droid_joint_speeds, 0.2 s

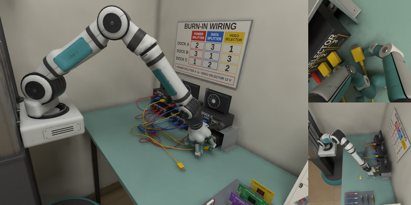R joints 35 43 97 -130 -18 -69, 640 -339 823, 50 -7 -86, -85 18 -50, 39, tips 0 28 99, 25 -8 146, 16 22 108, -16 22 108, -23 -8 147. Torso joints 633. Base. Camera 16 -758 1305, 56 75 -36, 81 -58 6

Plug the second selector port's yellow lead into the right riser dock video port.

[-0.06, 0.02, -0.07, -0.83, 0.00, 1.26, 0.76, 0.000, 0.000, 0.000, 0.000, 0.000, 0.000, 0.000, 0.000, 0.000, 0.000, 0.000, 0.000, 0.000, 0.000, 0.000, 0.000, 0.000, 0.000, 0.00]
